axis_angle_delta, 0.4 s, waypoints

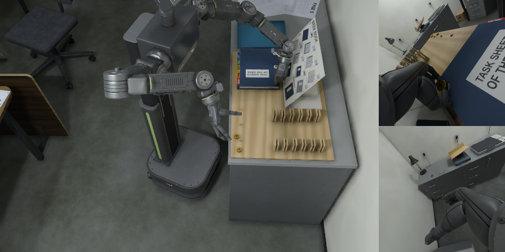R 496 -343 516, 83 20 -53, -4 -91 -41, 81, tips 13 -10 103, 18 89 104, 3 90 105, -11 90 102, -24 88 86. L 488 331 45, 1 -3 -100, -5 100 -3, 10, tips 15 -23 91, 14 -55 92, 6 -37 56, -8 -34 51, -18 -34 45. Base. Camera 764 -1049 1624, -31 48 -82, 89 44 -8

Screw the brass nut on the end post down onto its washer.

right position: -0.1 0.0 0.0; rotation: 0.75 -0.65 0.10 0.1
left position: -0.1 0.0 0.1; rotation: 0.05 -0.02 1.00 7.9; gripper: 0.9; thumb: 0.0 0.1 0.0; index: 0.0 -0.1 0.0; middle: 0.0 0.0 -0.1; ring: 0.0 0.0 -0.1; little: 0.0 0.0 -0.1
base: 0.0 0.0 0.0
